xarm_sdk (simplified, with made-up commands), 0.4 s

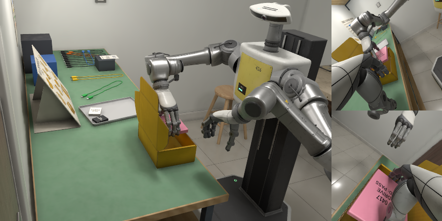R 552 66 899, -1 1 -100, 0 100 1, 104, tips 7 -27 126, 25 117 131, 7 116 133, -11 117 129. L 465 298 954, 2 -8 -100, -26 96 -9, 69, tips 12 -9 134, 25 -94 136, 7 -94 135, -11 -94 131. Base. Camera 1034 1055 1510, -38 -81 -44, -92 39 7
right.set_servo_cartesian([552.0, 66.1, 899.3, 179.5, -0.5, 179.8])
right.set_gripper_position(850)
right.move_thumb(6.8, -26.6, 125.5)
right.move_index(25.0, 116.8, 130.8)
right.move_middle(6.8, 116.1, 133.5)
right.move_ring(-11.0, 117.1, 128.5)
left.set_servo_cartesian([464.8, 298.3, 954.3, -175.1, 0.1, -164.9])
left.set_gripper_position(565)
left.move_thumb(11.7, -8.6, 134.2)
left.move_index(24.9, -93.6, 135.6)
left.move_middle(6.6, -93.8, 135.3)
left.move_ring(-11.3, -94.1, 131.4)
base.move(0.0, 0.0, 0.0)

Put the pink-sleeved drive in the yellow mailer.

right.set_servo_cartesian([561.5, 78.9, 897.1, 179.2, -0.1, 179.4])
right.move_thumb(1.4, 0.1, 133.7)
right.move_index(25.1, 104.8, 133.8)
right.move_middle(5.8, 102.9, 134.7)
right.move_ring(-10.8, 114.9, 129.2)
left.set_servo_cartesian([464.9, 297.8, 954.4, -175.1, 0.1, -164.9])
left.set_gripper_position(564)
left.move_thumb(12.1, -8.4, 134.2)
left.move_index(24.8, -93.3, 135.5)
left.move_middle(6.5, -93.7, 136.0)
left.move_ring(-11.3, -93.8, 131.3)
